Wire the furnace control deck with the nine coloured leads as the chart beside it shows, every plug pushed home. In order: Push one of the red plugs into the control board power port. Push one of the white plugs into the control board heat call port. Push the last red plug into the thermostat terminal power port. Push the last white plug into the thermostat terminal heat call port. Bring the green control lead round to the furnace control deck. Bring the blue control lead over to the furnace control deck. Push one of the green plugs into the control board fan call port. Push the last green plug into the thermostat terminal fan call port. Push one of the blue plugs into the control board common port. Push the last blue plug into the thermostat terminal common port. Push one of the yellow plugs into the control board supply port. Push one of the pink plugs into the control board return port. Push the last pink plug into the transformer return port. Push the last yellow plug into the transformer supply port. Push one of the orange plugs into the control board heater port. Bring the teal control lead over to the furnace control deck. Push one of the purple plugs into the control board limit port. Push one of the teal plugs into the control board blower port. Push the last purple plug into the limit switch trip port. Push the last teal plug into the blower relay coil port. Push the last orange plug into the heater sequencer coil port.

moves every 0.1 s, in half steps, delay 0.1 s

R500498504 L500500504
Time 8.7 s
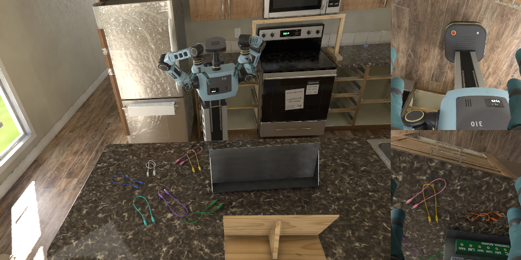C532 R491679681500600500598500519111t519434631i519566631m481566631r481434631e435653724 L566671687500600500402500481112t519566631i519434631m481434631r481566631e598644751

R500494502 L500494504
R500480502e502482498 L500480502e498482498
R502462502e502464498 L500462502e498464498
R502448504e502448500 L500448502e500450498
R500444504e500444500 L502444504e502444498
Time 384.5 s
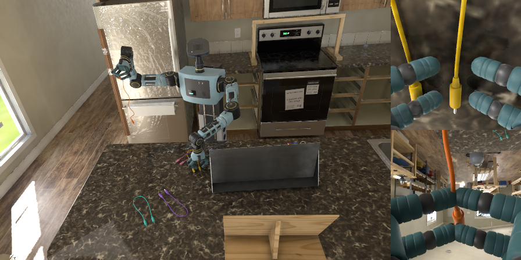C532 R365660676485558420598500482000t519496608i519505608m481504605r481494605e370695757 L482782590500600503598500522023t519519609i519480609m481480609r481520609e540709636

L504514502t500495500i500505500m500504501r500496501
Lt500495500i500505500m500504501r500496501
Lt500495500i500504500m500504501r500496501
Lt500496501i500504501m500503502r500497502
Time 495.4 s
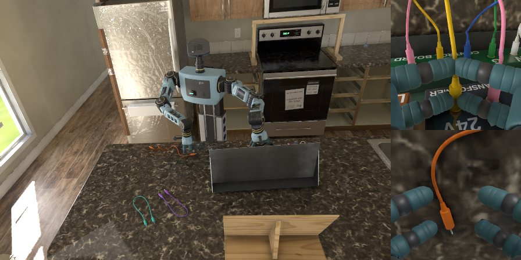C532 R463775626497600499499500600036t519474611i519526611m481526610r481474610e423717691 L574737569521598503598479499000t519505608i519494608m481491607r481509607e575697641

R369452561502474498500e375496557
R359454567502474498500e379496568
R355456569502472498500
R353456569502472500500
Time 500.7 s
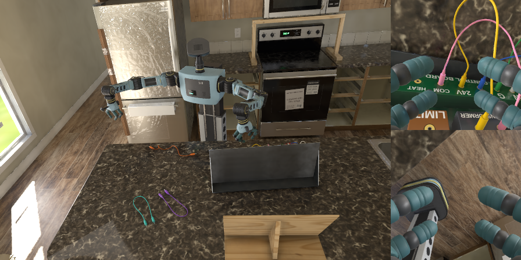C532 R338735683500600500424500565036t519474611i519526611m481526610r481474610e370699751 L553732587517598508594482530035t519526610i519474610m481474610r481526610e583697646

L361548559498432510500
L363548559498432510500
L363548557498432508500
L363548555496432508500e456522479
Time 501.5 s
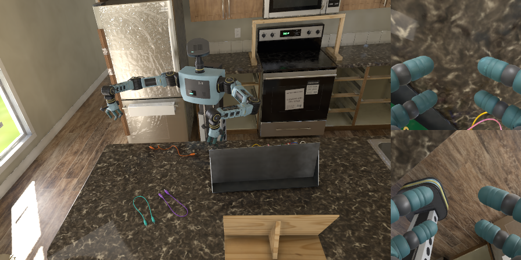C532 R337735683500600500424500565036t519474611i519526611m481526610r481474610e370699751 L509748604503599510550490586035t519526610i519474610m481474610r481526610e572705641

L367550551492432506500
L369550551492432504500
L371550551492434504500
L375552549492436504500e410528492
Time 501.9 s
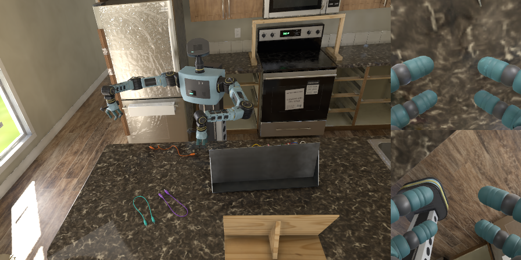C532 R337735683500600500424500565036t519474611i519526611m481526610r481474610e370699751 L487756612499600506515495599035t519526610i519474610m481474610r481526610e561710638

L385558546492440502500
L405564538492450502500
L429566531494462502500
L456560521496476502500
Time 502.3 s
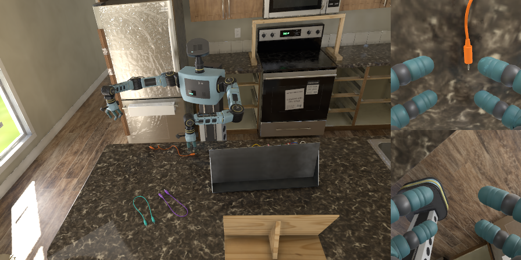C532 R337735683500600500424500565036t519474611i519526611m481526610r481474610e370699751 L470765618498600501484498599035t519526610i519474610m481474610r481526610e547715637

L478550514498486502500
L492530506
hold
hold
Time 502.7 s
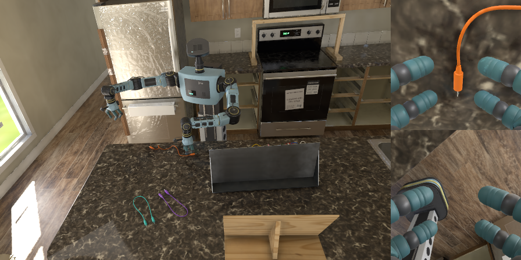C532 R337735683500600500424500565036t519474611i519526611m481526610r481474610e370699751 L465773620497600500476499597035t519526610i519474610m481474610r481526610e542719638

hold
L502500502
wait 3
L506500500
hold
hold
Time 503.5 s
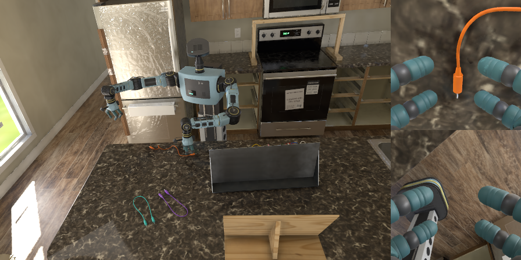C532 R337735683500600500424500565036t519474611i519526611m481526610r481474610e370699751 L465773620497600500476499597035t519526610i519474610m481474610r481526610e542719638

hold
hold
L504516504t500496499i500503498m500504499r500496499
L506536508498502502500
L508548510t500496499i500504499
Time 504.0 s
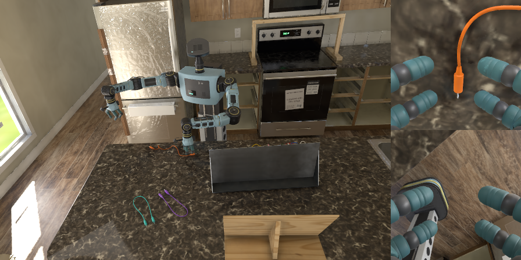C532 R337735683500600500424500565036t519474611i519526611m481526610r481474610e370699751 L465774620497600500476499597035t519525610i519474610m481475610r481525610e542719638

L508552508498504502500t500495500i500505500m500505500r500495500
L506544506t500495500i500505500m500505500r500495500
L504534504t500495500i500505500m500505500r500495500
L504520502t500495500i500505500m500505500r500495500
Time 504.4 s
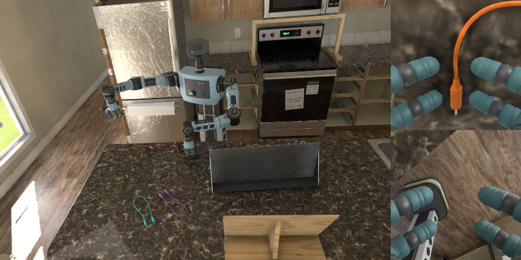C532 R337735683500600500424500565036t519474611i519526611m481526610r481474610e370699751 L466782621496600499477500597023t519519609i519479609m481480609r481520609e543723639

Lt500495500i500505500m500504501r500496501
Lt500495500i500505500m500504501r500496501
Lt500495500i500505500m500503501r500497501
Lt500496501i500504501m500503502r500497502
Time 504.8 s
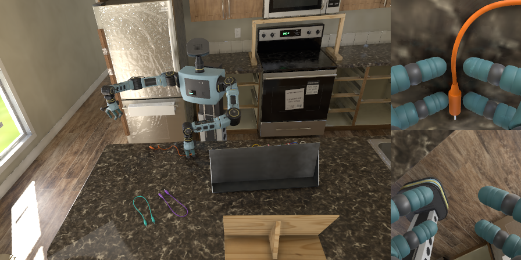C532 R337735684500600500424500565036t519474611i519526611m481526610r481474610e370699750 L466783622496600499478500597011t519513608i519485608m481486607r481514607e543723640

Lt500496501i500504501m500498502r500502502
Lt500496501i500504501
Lt500496501i500504501
Lt500496501i500504501
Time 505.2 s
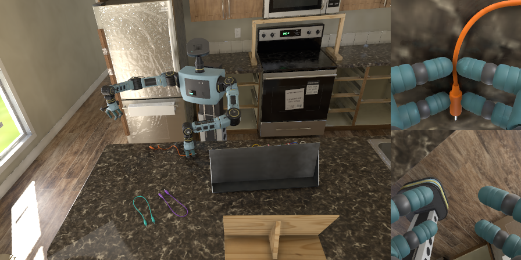C532 R337735683500600500424500565036t519474611i519526611m481526610r481474610e370699750 L466783621496600499478500598001t519507608i519490608m481488607r481512607e543723640

Lt500498499i500503498m500502500r500498500
Lt500493494i500512491m500511493r500489493
Lt500488489i500519483m500518486r500482486
Lt500487488i500520481m500519484r500481484
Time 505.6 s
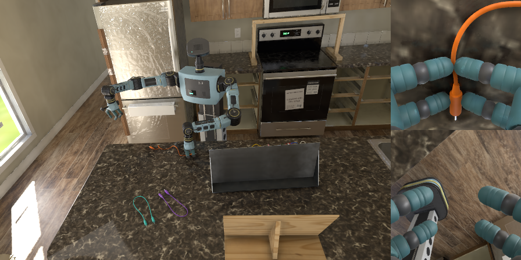C532 R337735684500600500424500565036t519474611i519526611m481526610r481474610e370699750 L466783621496600499478500597000t519506608i519491608m481488607r481512606e543723640

Lt500488489i500519483m500517486r500482486
hold
Lt500489491
hold
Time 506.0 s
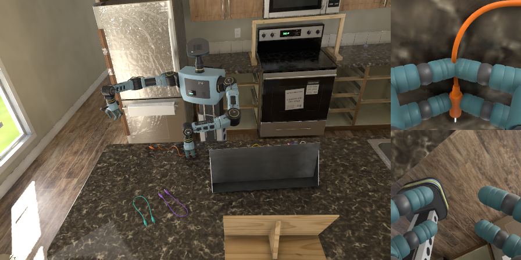C532 R337735683500600500424500565036t519474611i519526611m481526610r481474610e370699750 L466783621497600499478500597000t519504606i519494606m481490605r481510605e543723640

hold
hold
hold
hold
hold
hold
hold
hold
hold
hold
hold
hold
hold
hold
hold
hold
hold
hold
hold
hold
hold
hold
hold
hold
hold
hold
hold
hold
hold
hold
Li500517484
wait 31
L506498500
L510488498
L524466490m500517486e518480492
L538444481500504502500
L563426465502514502500m500518485r500482485
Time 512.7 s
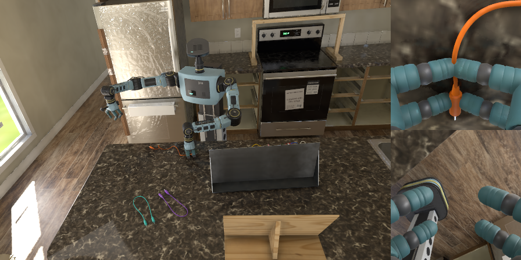C532 R337735683500600500424500565036t519474611i519526611m481526610r481474610e370699751 L467782621496600499478500597000t519504606i519494607m481489606r481510606e544723639

L583422450504526502500
L601424434506538502500
L616432420508550502500m500518484r500482484
L624438415510558502500
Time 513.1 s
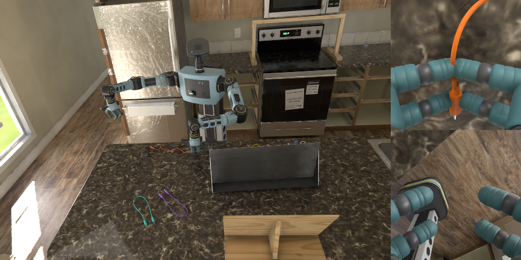C532 R337735683500600500424500565036t519474611i519526611m481526610r481474610e370699751 L478770614495600501489499599000t519504606i519494607m481490607r481510607e554717638

L628444415510564500500
L630452427508572500500
L631460439504580498500e550468509
L633472457500592498500e564470519
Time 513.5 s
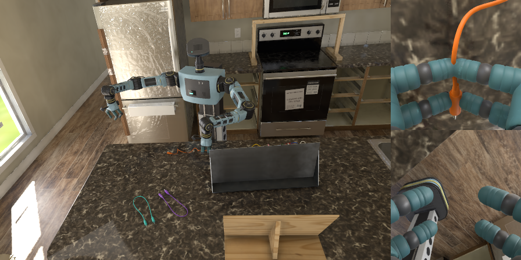C532 R337735683500600500424500565036t519474611i519526611m481526610r481474610e370699751 L498761600496600507523494597000t519504606i519494607m481490607r481510607e565711639

L637484471494602498500
L638492483492610500500
L640498489492612500500
L638502487492612502500
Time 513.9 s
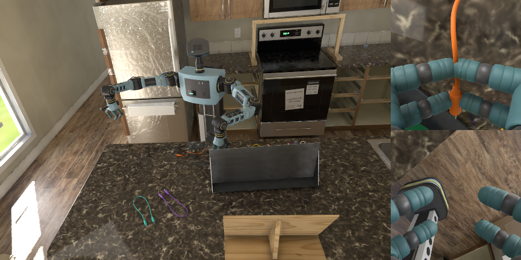C532 R337735683500600500424500565036t519474611i519526611m481526610r481474610e370699751 L519758594499600506569496572000t519504606i519494607m481490607r481510607e576707643

L632506479492606502500
L613514460494590502500
L589524444494572502500
L557530431496546502500
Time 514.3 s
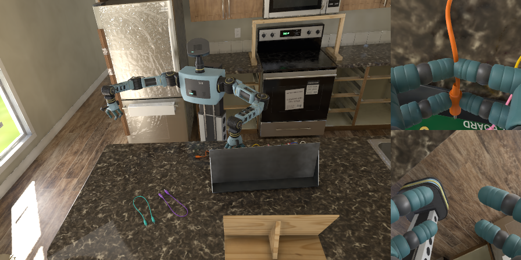C532 R338735683500600500424500565036t519474611i519526611m481526610r481474610e370699751 L540759591500600502598499522000t519504606i519494607m481490607r481510607e588705650

L531534429498526500500
L513528440
L503518458
L500508478
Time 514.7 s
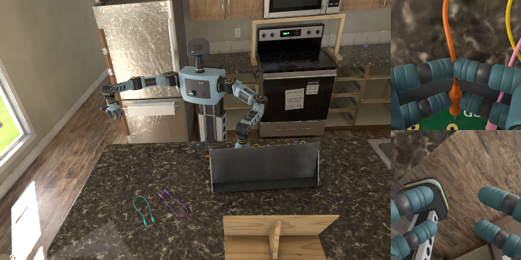C532 R338735683500600500424500565036t519474611i519526611m481526610r481474610e370699751 L548764579499600501600501501000t519504606i519494607m481490607r481510607e583706647

hold
R502498504 L500500500498500500500
hold
hold
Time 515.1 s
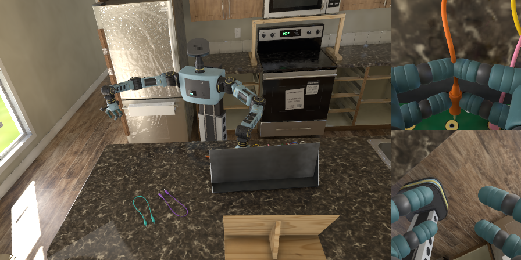C532 R338735683500600500424500565036t519474611i519526611m481526610r481474610e370699751 L548765576500600501600500501000t519504606i519494607m481490607r481510607e581707646

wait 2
L498498502
hold
L498498502
hold
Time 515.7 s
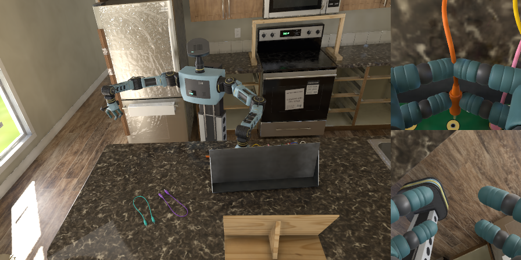C532 R338735683500600500424500565036t519474611i519526611m481526610r481474610e370699751 L547765576500600500600500501000t519503606i519494607m481490607r481510607e581707646

hold
L500498502
hold
hold
Li500518483
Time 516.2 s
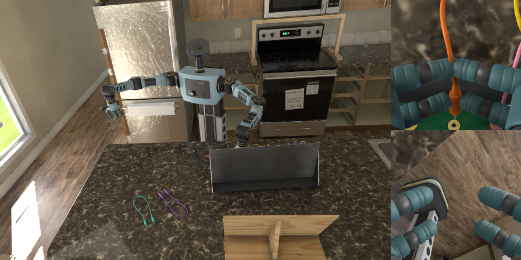C532 R338735683500600500424500565036t519474611i519526611m481526610r481474610e370699751 L547765576500600500600500501000t519504606i519494607m481490607r481510607e581707646

hold
L500498498
L498496492498498500500
L498496486
L500500486
L500504486498500500500
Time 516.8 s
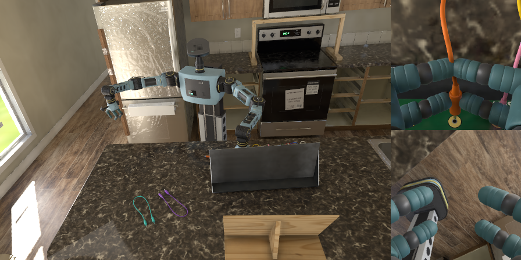C532 R338735683500600500424500565036t519474611i519526611m481526610r481474610e370699751 L547765575500600500600500502000t519504606i519494607m481490607r481510607e580707645

L500508486
L502506486
L500502486
L500500488
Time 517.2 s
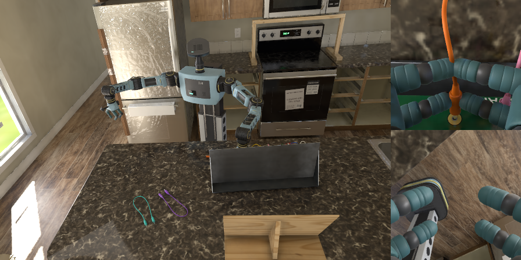C532 R338735683500600500424500565036t519474611i519526611m481526610r481474610e370699751 L547766572500600499600500501000t519504606i519494607m481490607r481510607e577708644

L500498486
L500498484
L500498480
L502498480
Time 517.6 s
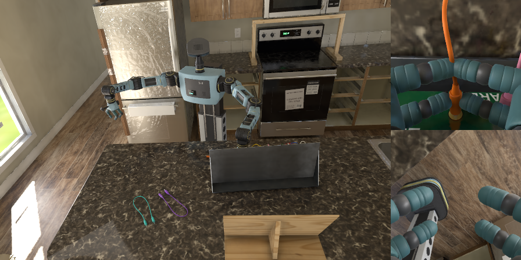C532 R338735684500600500424500565036t519474611i519526611m481526610r481474610e370699751 L547766570500600499600500501000t519504606i519494607m481490607r481510607e575708642

L502498480
L502500478
Lm500517485
L502502492
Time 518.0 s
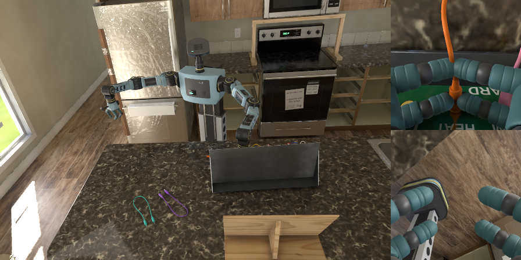C532 R337735684500600500424500565036t519474611i519526611m481526610r481474610e370699750 L547765568500600499600500501000t519504607i519494607m481491606r481509606e572708641

L502502500
L502502504
L502502508
Le508494504
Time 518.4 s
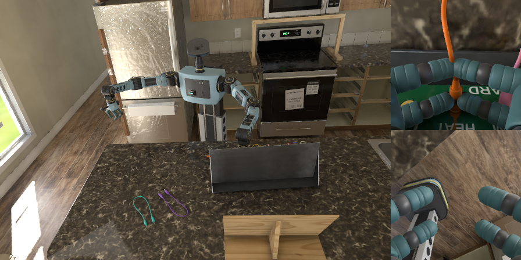C532 R337735683500600500424500565036t519474611i519526611m481526610r481474610e370699750 L547765568500600498600500501000t519504607i519494607m481491607r481509607e572708641

L502502508
hold
hold
hold
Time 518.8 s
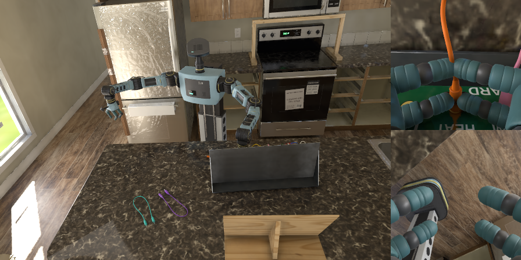C532 R338735683500600500424500565036t519474611i519526611m481526610r481474610e370699751 L547765569500600498600500501000t519504606i519494607m481491607r481509607e574707642

hold
L502498504500500500500
hold
hold
hold
L502498504
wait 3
Li500517484r500484485
L502500506t500497496i500509491m500509492r500491492
L502502506t500512502i500493500m500495500r500506500
Lt500517503i500481503m500484503r500516503
